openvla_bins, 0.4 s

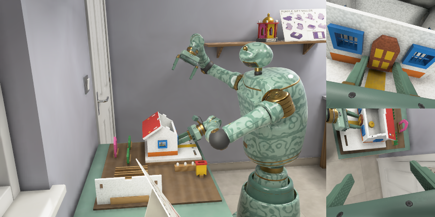R 113 -210 1726, -42 91 -8, -87 -42 -27, 110. L 81 172 1586, -90 43 4, -9 -28 96, 48. Base. Camera 1479, -3 -96 -28

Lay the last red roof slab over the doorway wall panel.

128 128 128 128 128 128 255 129 128 128 128 128 128 112 128 128 128
